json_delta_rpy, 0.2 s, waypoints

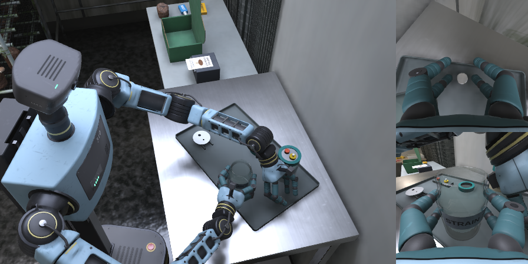R 524 126 87, 25 95 -17, 97 -25 -1, 72, tips 19 -44 131, 19 44 131, -19 44 131, -19 -44 131. L 679 91 53, 49 -42 -77, -65 -76 0, 38, tips 19 27 131, 19 -27 131, -19 -27 131, -19 26 131. Base. Camera 482 -522 1118, -9 62 -78, 99 13 -1

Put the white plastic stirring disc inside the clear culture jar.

{"right": {"position": {"x": 0.7, "y": -0.3, "z": -0.1}, "grip": 0.51, "thumb": {"thumb_x": 0.0, "thumb_y": 11.7, "thumb_z": -0.1}, "index": {"index_x": 0.0, "index_y": -18.9, "index_z": -1.0}, "middle": {"middle_x": 0.0, "middle_y": -19.0, "middle_z": -1.0}, "ring": {"ring_x": 0.0, "ring_y": 18.7, "ring_z": -1.0}}, "left": {"position": {"x": -0.1, "y": -0.3, "z": -21.8}, "rotation": {"roll": 0.1, "pitch": -0.3, "yaw": 0.4}, "grip": 0.20, "thumb": {"thumb_x": 0.0, "thumb_y": -8.0, "thumb_z": 0.0}, "index": {"index_x": 0.0, "index_y": 6.0, "index_z": 0.0}, "middle": {"middle_x": 0.0, "middle_y": 6.0, "middle_z": 0.0}, "ring": {"ring_x": 0.0, "ring_y": -6.0, "ring_z": 0.0}}, "base": {"forward": 0.4, "left": -0.1, "turn_left": 0.0}}
